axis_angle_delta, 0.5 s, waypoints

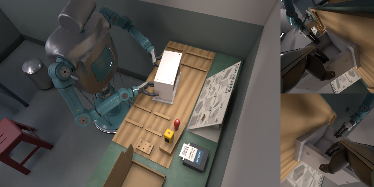R 516 10 118, 97 15 -21, -16 99 0, 31, tips 15 24 124, 21 70 125, 4 70 126. L 479 241 118, 97 16 -21, -16 99 0, 33, tips 15 -22 125, 21 -69 126, 5 -70 126. Base. Camera 814 -566 1172, -32 42 -85, 88 46 -11

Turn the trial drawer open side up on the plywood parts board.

right position: 0.0 0.0 0.0; gripper: 1.4; thumb: 0.0 0.9 0.0; index: 0.0 -0.9 0.0; middle: 0.0 -1.1 0.0
left position: 0.0 0.0 0.0; gripper: 2.1; thumb: 0.1 -0.2 0.0; index: 0.0 1.3 0.0; middle: 0.0 1.0 0.0
base: 0.0 0.0 0.0
